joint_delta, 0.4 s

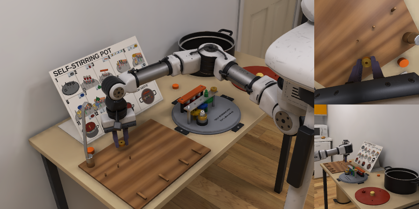R joints 6 100 -92 90 100 -87 102, 676 350 48, 0 0 -100, 33 94 0, 23. Torso joints 540. Base. Camera -193 831 835, 67 -50 -54, -63 -78 -6

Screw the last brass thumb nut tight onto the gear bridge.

R636519544628522482331491 B500500500
